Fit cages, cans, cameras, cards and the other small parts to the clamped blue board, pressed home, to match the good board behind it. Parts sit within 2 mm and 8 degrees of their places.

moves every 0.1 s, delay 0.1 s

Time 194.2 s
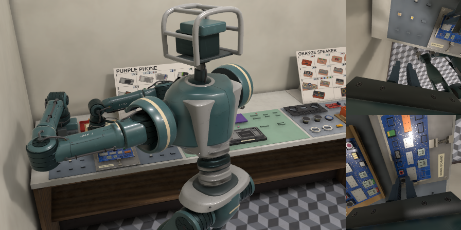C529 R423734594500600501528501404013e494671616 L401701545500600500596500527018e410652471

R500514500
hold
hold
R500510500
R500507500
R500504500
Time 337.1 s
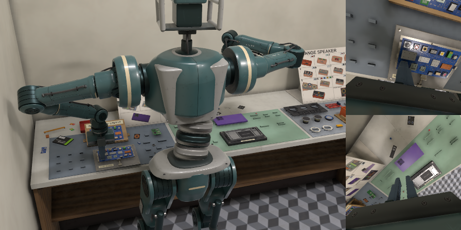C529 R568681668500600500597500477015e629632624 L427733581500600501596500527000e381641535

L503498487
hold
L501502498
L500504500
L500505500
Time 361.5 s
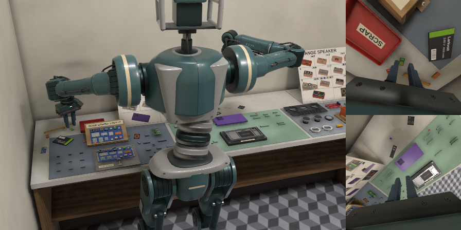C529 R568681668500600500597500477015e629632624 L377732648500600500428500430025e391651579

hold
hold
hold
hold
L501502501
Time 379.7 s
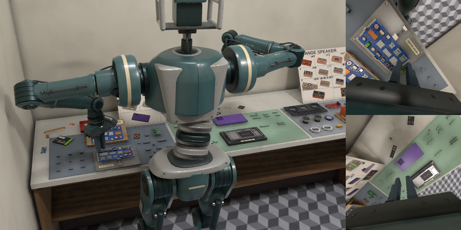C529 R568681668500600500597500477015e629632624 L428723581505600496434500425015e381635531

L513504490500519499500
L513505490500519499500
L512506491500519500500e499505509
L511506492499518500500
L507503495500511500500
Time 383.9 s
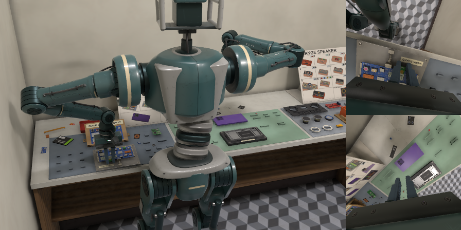C529 R568681668500600500597500477015e629632624 L437734575503600493404501471015e382644540

hold
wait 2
L499500503502500500500
L499501505503500501505
hold
hold
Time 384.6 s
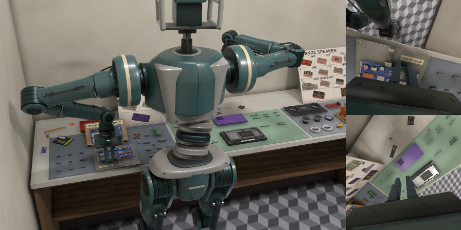C529 R568681668500600500597500477015e629632624 L436734576503600495404501471017e382644540

hold
L500500499501501500500
L501501495503501501500
L502501492505502502500
L502500494504501501500
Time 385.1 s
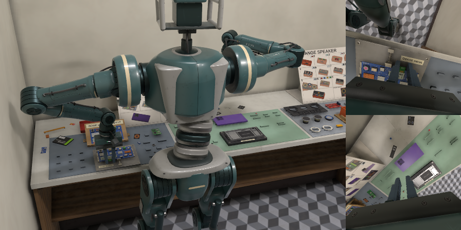C529 R568681668500600500597500477015e629632624 L437735575501600498404501472020e382644539

L501500498
hold
L500500500500500500480
hold
hold
hold
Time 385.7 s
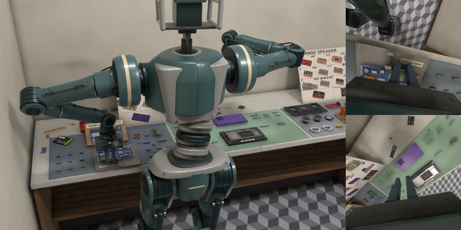C529 R568681668500600500597500477015e629632624 L437735574501600501404501473011e382643537

hold
hold
hold
L499500502
L499500505
L499500506
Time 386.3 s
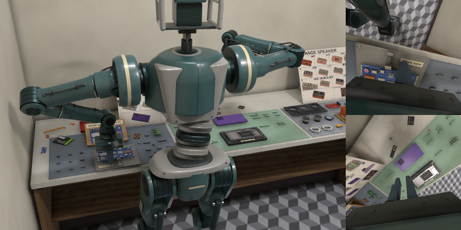C529 R568681668500600500597500477015e629632624 L437735574501600501404501473000e382643537

L499500505
L498500504
hold
hold
L500499499
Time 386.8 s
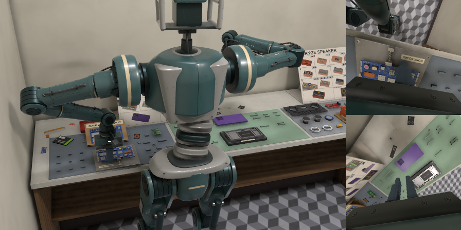C529 R568681668500600500597500477015e629632624 L436735577501600501404501473000e382644538

L501497499
L501496499499500500500
L499497501492500498500
L499498503487500496500
L500501503490500497500
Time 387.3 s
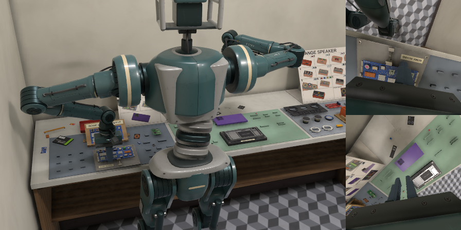C529 R568681668500600500597500477015e629632624 L436733577502600493404501473000e382643539

L500503501
L500503500
hold
L500502501
L499502502
L499502503
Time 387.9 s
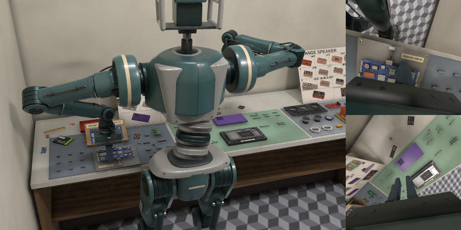C529 R568681668500600500597500477015e629632624 L436734577504599487404500473000e382645542

hold
L499501502
L499500501
L500497499
L501494498500500500519
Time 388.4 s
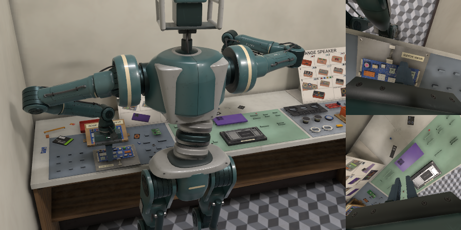C529 R568681668500600500597500477015e629632624 L436734578504599487404501473000e382645542

L501490497
L501490496
L501493496
hold
hold
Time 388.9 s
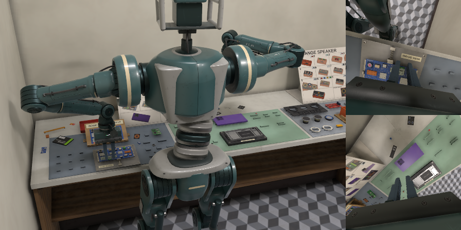C529 R568681668500600500597500477015e629632624 L436730576504599487404501473019e381643540

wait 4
L499498500500500500506
L498495501501499500500
L493492504501497500500
L486491507501495500500
L479491511502493501500
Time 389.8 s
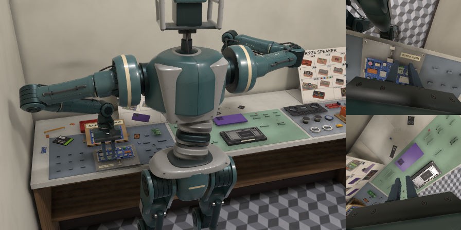C529 R568681668500600500597500477015e629632624 L435728577505599488404501471025e381641539

L474492515502492501500
L469493519502491501500
L464494524503489501500
L461495529503487502500
L461496532503487502500
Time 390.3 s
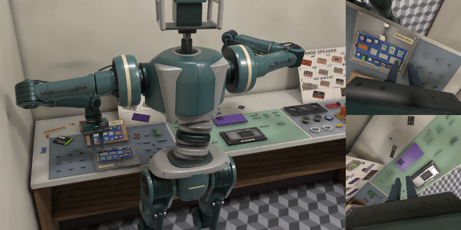C529 R568681668500600500597500477015e629632624 L420723585505600492410501456025e381635533

L462497535503487502500
L464498537503487503500
L466499538503487503500
L467499539503487503500
L469500541503487503500
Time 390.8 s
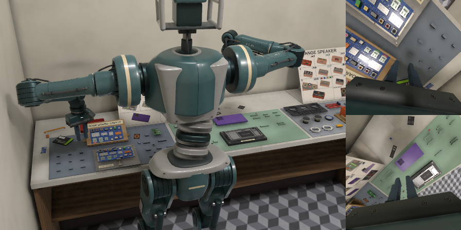C529 R568681668500600500597500477015e629632624 L401722604502600498423500436025e381637539

L471501543503487503500e501509530
L474502544503487503500e503510535
L475501545502487504500e505510536
L478503546502487504500
L480504548502487504500
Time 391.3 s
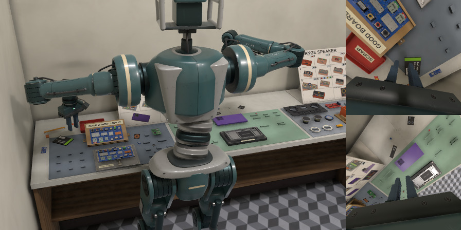C529 R568681668500600500597500477015e629632624 L386722627497600503441500419025e382642555

L483506548502487503500
L485507547502488504500
L489509544502489504500
L492510539502489504500
L495512531501491503500
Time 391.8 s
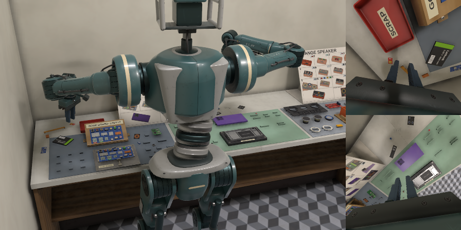C529 R568681668500600500597500477015e629632624 L377725652491599504461500408025e390649578

L497513523501493502500
L499513513501496502500
L499511505
L500506500500499501500
hold
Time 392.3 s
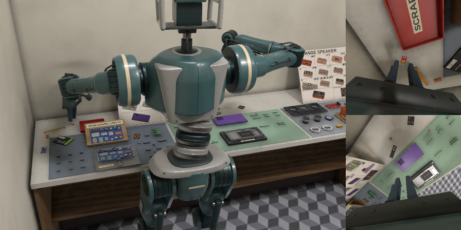C529 R568681668500600500597500477015e629632624 L375732662487599504472500404025e400653591

hold
hold
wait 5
L500500500500500500475
hold
hold
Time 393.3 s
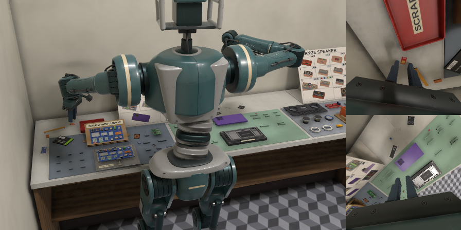C529 R568681668500600500597500477015e629632624 L375732662486599504472500404019e400654591

hold
hold
hold
L500502500
L500506500
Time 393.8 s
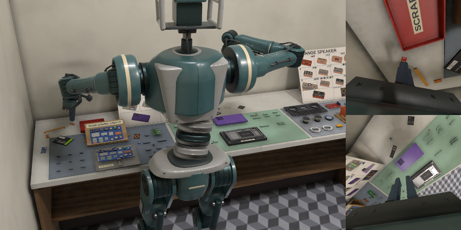C529 R568681668500600500597500477015e629632624 L375732662486599504472500404000e400654591

L500509500
L500509500
L499507500
L499505500
L499504500
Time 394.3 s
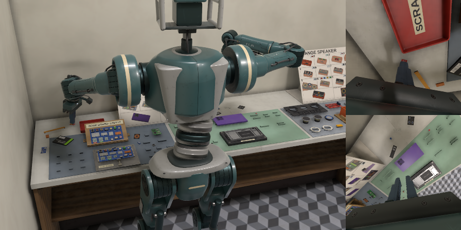C529 R568681668500600500597500477015e629632624 L375736662486599504472500404000e402656592

L500504501
L500503501
L500502500
L500502499
hold
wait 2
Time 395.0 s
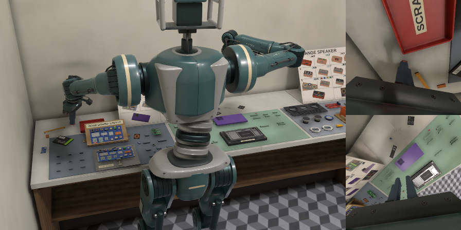C529 R568681668500600500597500477015e629632624 L375737662486599504473500404000e403656593

L501503498
L502503495
L502504490499500497500
L502504486498498495500
L502504483498493494500
L503504484498489493500e492498491
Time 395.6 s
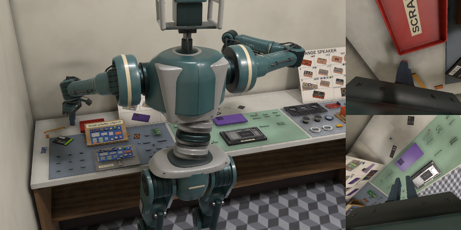C529 R568681668500600500597500477015e629632624 L376737660490599503473501404000e401656590

L502504485498485494500
L501504487499483495500
L501504488499482496500
L501504489499482498500
L501504490499482499500
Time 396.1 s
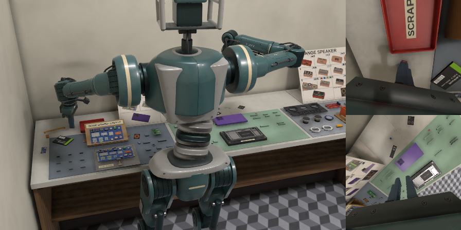C529 R568681668500600500597500477015e629632624 L377738653499600501499501400000e397656585

L501504490499482500500
L500504490499482500500
L500504490499482500500
L500504490499482500500
L500504490499482500500
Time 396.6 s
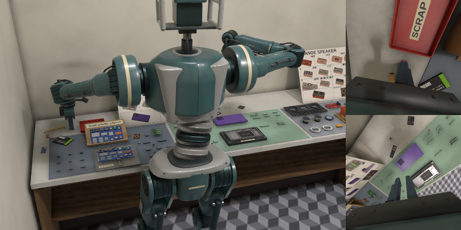C529 R568681668500600500597500477015e629632624 L377738649500600501532501405000e394656581

L500504491499482500500
L500504490499482500500
L500504490499482500500
L500504489499482500500
L499504489499482500500e496498492
